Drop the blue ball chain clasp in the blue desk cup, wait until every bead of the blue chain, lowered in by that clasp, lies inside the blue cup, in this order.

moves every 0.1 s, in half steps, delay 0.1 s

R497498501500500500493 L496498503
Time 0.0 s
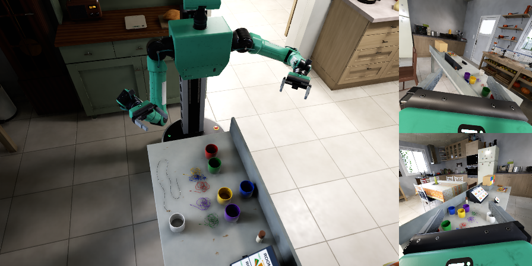C549 R455721459575508434435490425110e440794539 L615709499459507409409498541110e652743633

R505506498503498504500
R520516492504496509487
R534526486508494515500 L499498502
R543536482511490522485
R550544479516488526500
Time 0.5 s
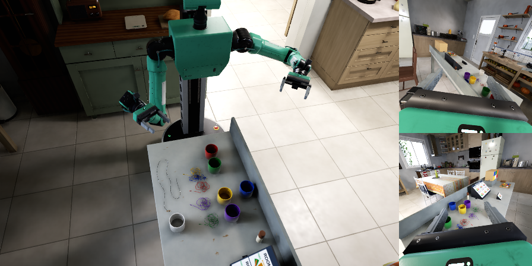C549 R461726456576518438439487422079e439793538 L615709499459507409409498541110e652743633

R552548478517488527485
R554548479516488526500
R553548481515488528484
R551550481516488529500
R549550481516488529483
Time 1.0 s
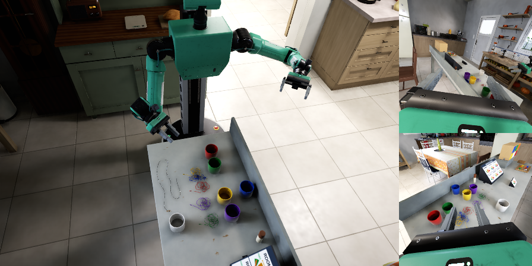C549 R476740450574546452453485413044e435790532 L615709499459507409409498541110e652743633

R546552481516488526500
R545552483516488526493
R544552485515488528500
R541554486515488528500
R541556487516488526500
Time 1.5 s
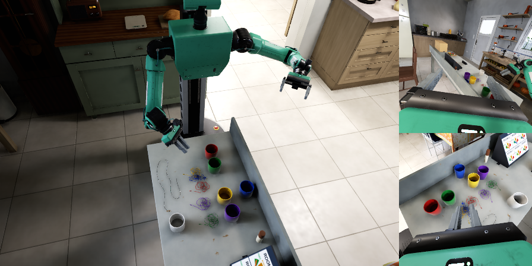C549 R490755445563571469467488406019e435784523 L615709499459507409409498541110e652743633

R539556487516488526500
R538560488515488528500
R536564492515488528500
R533564493514488525500
R528562494513490523500
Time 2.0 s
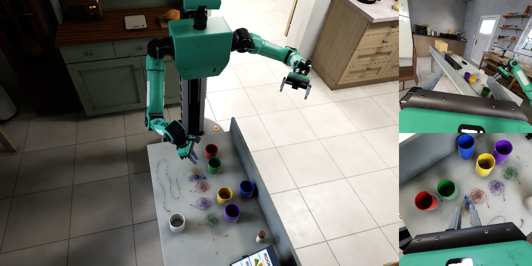C549 R501772441544589487481495402019e439778515 L615709499459507409409498541110e652743633

R522552498509494516500
R513540500506496510500
R506522501
R500508500
hold
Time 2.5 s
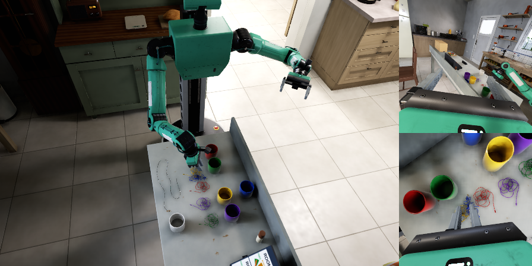C549 R506783441534594495486500401019e444776512 L615709499459507409409498541110e652743633

hold
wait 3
R496496503
hold
hold
R499498502500498500500
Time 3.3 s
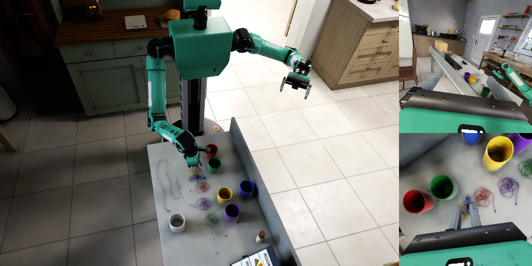C549 R506783441534594495486500401019e443776513 L615709499459507409409498541110e652743633

R512498499500492500500
R525500495500486500500
R528506494500478500500
R525512495500474500500
R517522498500476500500
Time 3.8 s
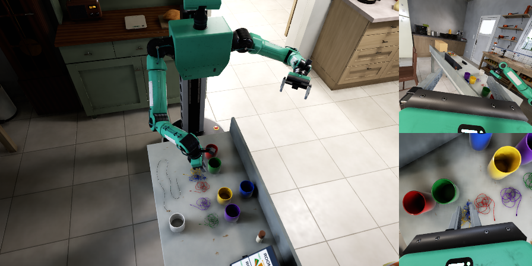C549 R511784439534594500499500400019e446774510 L616709499459507409409498541110e652743633

R509534500498484499500
R504546500498492499500
R502554501
R499548502
R496536503e493506505
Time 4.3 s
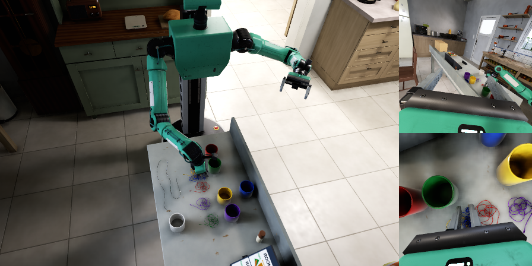C549 R514796439534594504510500400019e447774511 L615709499459507409409498541110e652743633

R497526501
R497518501
R499512502
R496506503
R496504503
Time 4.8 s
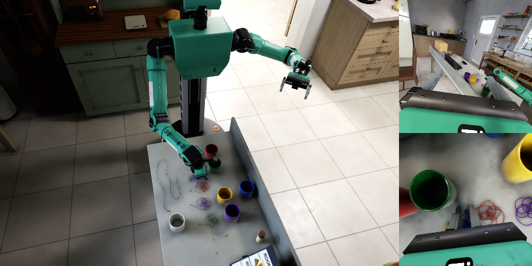C549 R514802439534594503510500400019e446776512 L615709499459507409409498541110e652743633

hold
R497504501502500501481
hold
R498504504
hold
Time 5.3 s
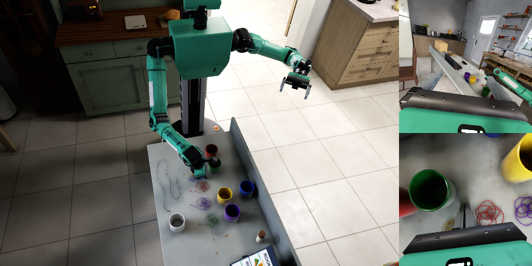C549 R514802439534594503510500400002e446776512 L615709499459507409409498541110e652743633

hold
hold
hold
R497490505
R497474505
R497450501
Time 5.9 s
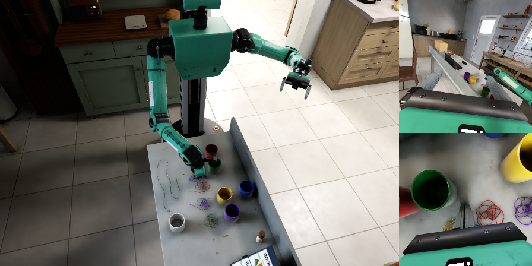C549 R514801439534594504510500400002e446776512 L615709499459507409409498541110e652743633

R497430501498500499500
R493410501492498498500
R487400500485498499500
R483400498477498501500
R483402498470496505500e479480480
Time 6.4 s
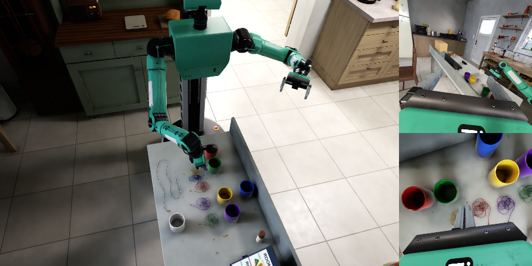C549 R512779439534594495510491401002e446772508 L615709499459507409409498541110e652743633

R482408500468496510500e478476477
R480412499468498513500e478468473
R483406498472498515500e463444458
R483400498475498516500e448418443
R485396499482500509500e444406443
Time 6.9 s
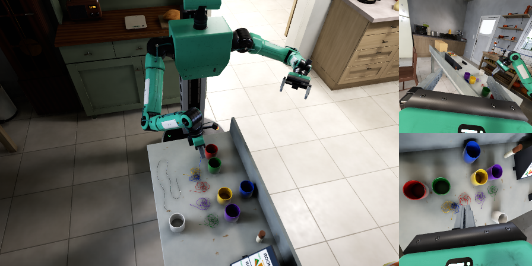C549 R508753438524592469516465408002e438763501 L616709499459507409409498541110e652743633

R487394500487500500500e447404450
R489392499489500494500e450402458
R491392500489500492500e456406468
R490392502489498492500e476422476
R492392503487498491500e481426481
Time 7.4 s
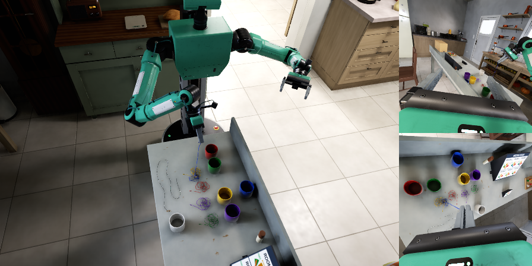C549 R505724437525587456515452413002e424737488 L615709499459507409409498541110e652744633

R495392502485500490500e483430484
R493390501485500490500e496438486
R495392502485500490500e504448488
R496392500483500489500e507450490
R497392501481500490500
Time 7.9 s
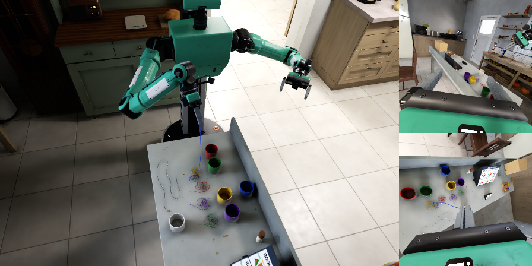C549 R504695437532577445510440421002e421718484 L615709499459507409409498541110e652744633

R496390503481500490500
R495390502481500488500
R495390502481500488500
R496390503482500491500e510444498
R496392503482500491500e507442499
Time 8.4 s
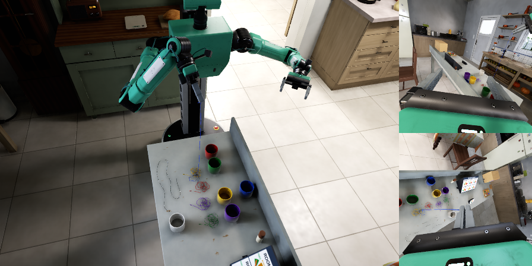C549 R504665437540563433504426433002e424705482 L615709499459507409409498541110e652744633

R496392503483500489500
R496390503483500489500
R496390503482500491500
R496392503484500492500
R495404504488500493500e513444509
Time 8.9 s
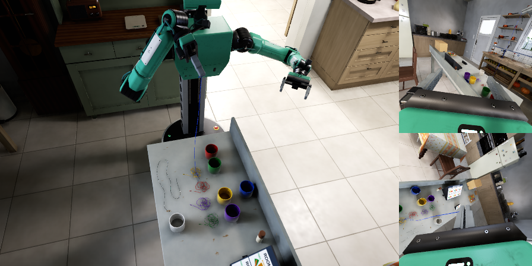C549 R504635437545548425497417445002e429688482 L615709499459507409409498541110e652743633

R494416503490502493500e511450510
R495436502492500494500
R496456503495500497500
R497478501
hold
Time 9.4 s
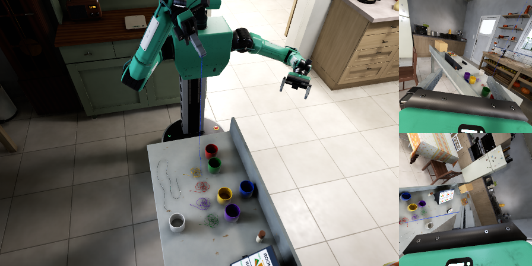C549 R504617437546541421493413451002e432676484 L615709499459507409409498541110e652743633

hold
hold
hold
hold
R495498504
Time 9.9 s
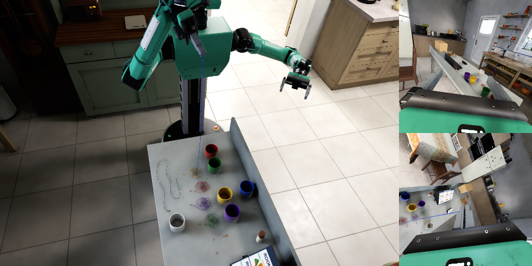C549 R504617437546541421493413451002e432675484 L615709499459507409409498541110e652743633

R494500503
hold
hold
hold
hold
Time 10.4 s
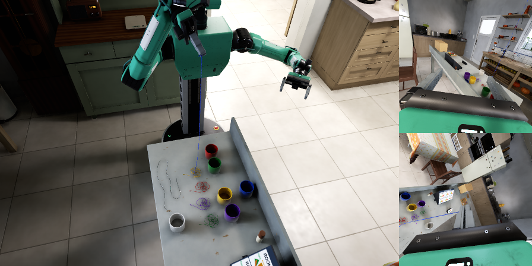C549 R503617437546541421493413451002e432675484 L615709499459507409409498541110e652743633

hold
hold
hold
hold
R496492503 L496492503
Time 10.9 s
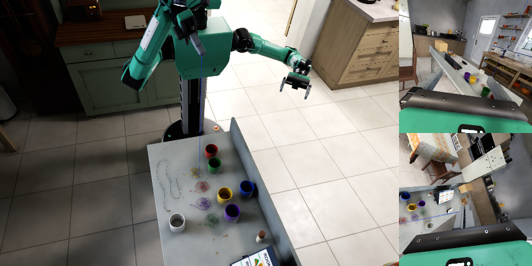C549 R503617437546541421493413451002e432675484 L615709499459507409409498541110e652743633

R496478503e500482500 L496478503e504478497
R496464503e498466499 L496462503e502462496
R495452504e500456500 L496450503e502452496
R496446503e504452500 L496444503e505448496
R496448503e504454500 L499448502e505450496
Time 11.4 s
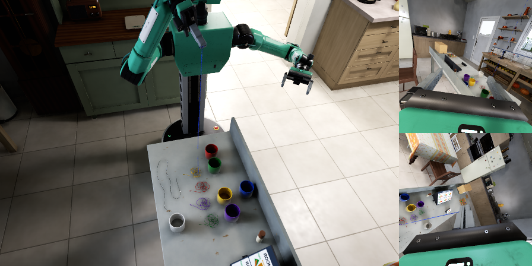C549 R503608437546541421493413451002e432668485 L615700499459507409409498541110e652737633

R496456503e500460500 L499456502e504456497
R496462503e500464500 L497462501e501460498
R496458503e501462498 L496458503e501458498
R496462503e499466497 L496462503e500460500
R496476503e497478496 L496474503e497470501
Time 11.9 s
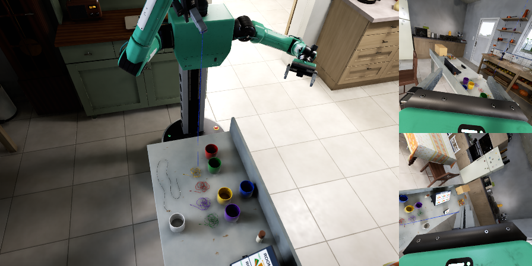C549 R503596437546541421493413451002e432656485 L615688499459507409409498541110e653724632

hold
R496498500
hold
hold
hold
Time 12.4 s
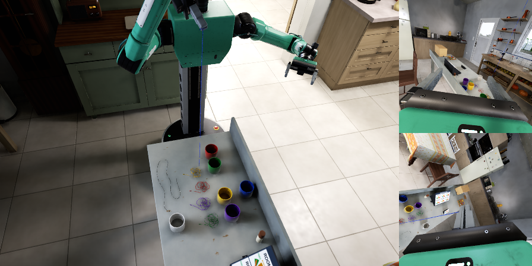C549 R503595437546541421493413451002e432653484 L616686499459507409409498541110e652721633

hold
hold
hold
hold
hold
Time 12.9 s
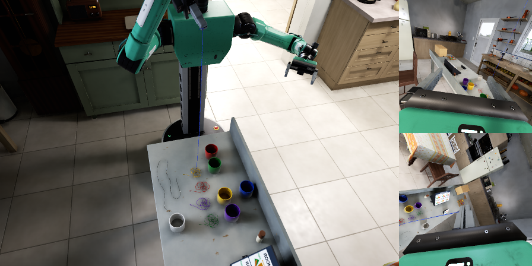C549 R503594437546541421493413451002e432653484 L615686499459507409409498541110e652721633

hold
hold
hold
hold
hold
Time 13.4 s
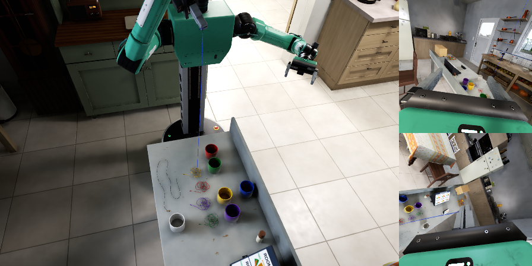C549 R503594437546541421493413451002e432653484 L615686499459507409409498541110e652721633

hold
hold
hold
hold
hold
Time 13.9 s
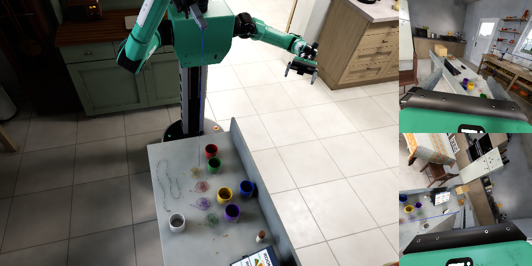C549 R503594437546541421493413451002e432652484 L615686499459507409409498541110e652721633

hold
hold
hold
hold
hold
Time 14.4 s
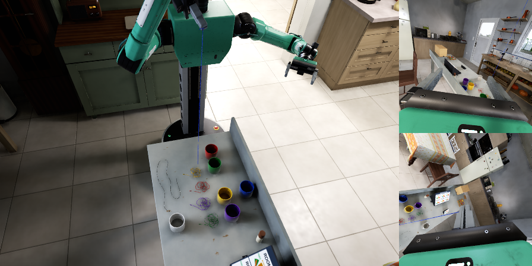C549 R503594437546541421493413451002e432652484 L615686499459507409409498541110e652721633

hold
hold
hold
hold
hold
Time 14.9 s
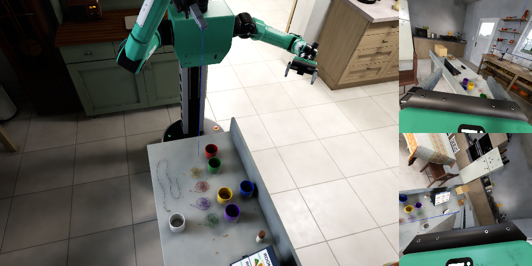C549 R503594437546541421493413451002e432652484 L615686499459507409409498541110e652721633

hold
hold
hold
hold
hold
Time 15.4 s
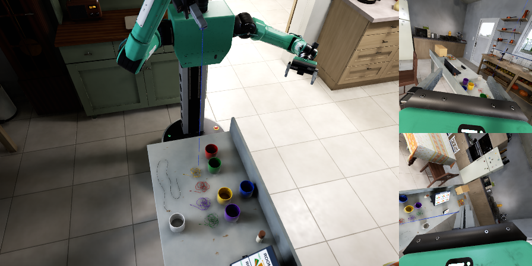C549 R503594437546541421493413451002e432652484 L615686499459507409409498541110e652721633

hold
hold
hold
hold
hold
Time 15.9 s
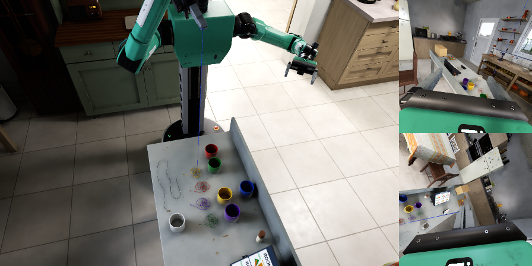C549 R503594437546541421493413451002e432652484 L615686499459507409409498541110e652721633

R507498499498500499500
R521498495
R536500492
R548498487
R559498482
